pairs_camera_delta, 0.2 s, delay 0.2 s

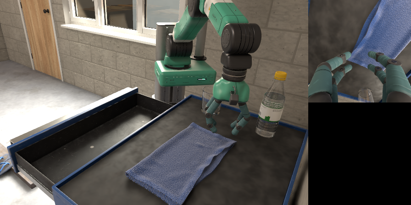R 203 69 689, -2 89 45, -98 -10 15, 40, tips 18 -28 147, 18 28 147, -18 28 146, -18 -28 147. Camera 572, 2 -89 -45

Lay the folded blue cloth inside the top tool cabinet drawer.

position x=-8 y=-10 z=+0 rotation rx=+0.3 ry=-15.6 rz=-7.9 grip=+1 thumb thumb_x=+0 thumb_y=+0 thumb_z=+0 index index_x=+0 index_y=+0 index_z=+1 middle middle_x=+0 middle_y=+0 middle_z=+0 ring ring_x=+0 ring_y=-1 ring_z=+0
